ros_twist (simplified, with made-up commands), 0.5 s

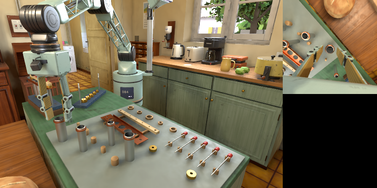R 1025 -185 128, 0 0 -100, -15 -99 0, 65. Base. Camera 1614 143 426, -94 -1 -34, -1 100 0

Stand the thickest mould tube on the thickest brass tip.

twist: {linear: {x: 0.000, y: 0.001, z: -0.025}, angular: {x: 0.00, y: 0.00, z: 0.00}}
gripper: {position: 0.065}
cmd_vel: {linear: {x: 0.000, y: 0.000}, angular: {z: 0.000}}
